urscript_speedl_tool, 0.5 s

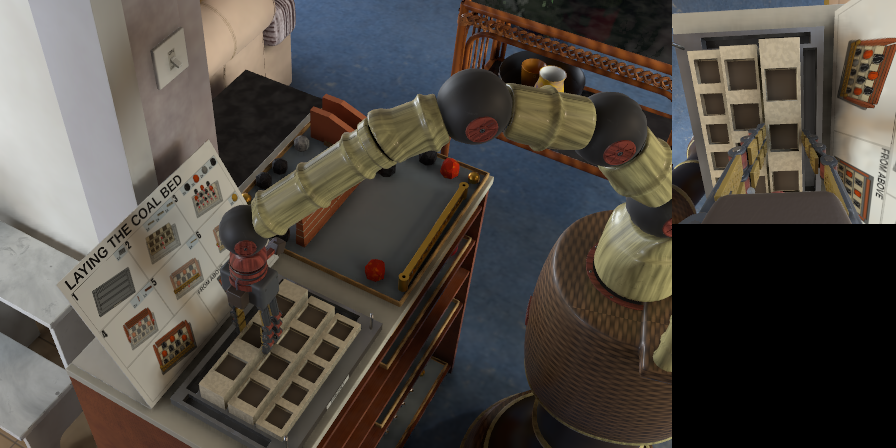R -136 1297 927, 1 100 0, -86 1 51, 53. Base. Camera 1369, 1 73 68, 100 -1 0

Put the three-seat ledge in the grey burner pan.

speedl(in_tool([0.001, 0.000, 0.001, 0.00, 0.00, 0.00]), a=5)
rq_move(122)
set_base([0.000, 0.000, 0.000])
